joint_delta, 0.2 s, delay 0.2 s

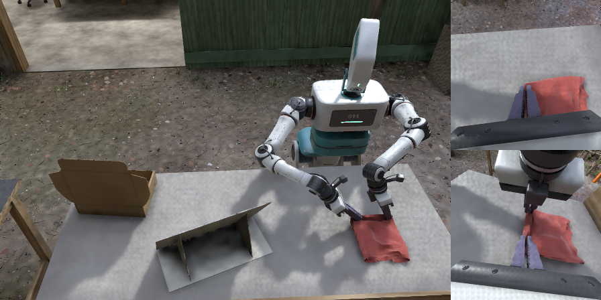R joints 71 37 -62 81 -74 70 -58, 560 -58 844, 8 73 -68, 99 1 12, 6. L joints 107 -7 -115 54 -79 97 146, 559 67 843, 10 42 -90, 99 1 11, 7. Torso joints 210. Base. Camera 1473 -596 2045, -75 0 -66, 2 100 -2

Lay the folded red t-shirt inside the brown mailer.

R543481509464518544517499 L518479511432511539446498 B500500500
